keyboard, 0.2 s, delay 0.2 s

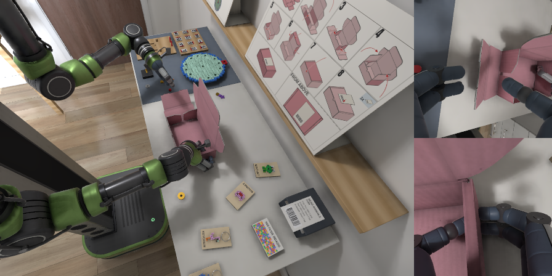R 35 708 340, 61 77 17, 32 -5 -95, 4, tips 0 -19 128, 12 2 127, -12 2 129. L -131 615 646, 55 79 -27, 33 -50 -80, 46, tips 0 32 129, 12 -30 130, -12 -31 130. Base. Camera 723, 3 85 53, 100 -3 0

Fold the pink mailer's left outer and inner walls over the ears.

R> x4 L> d15 f1 s28 i1 q1 l1
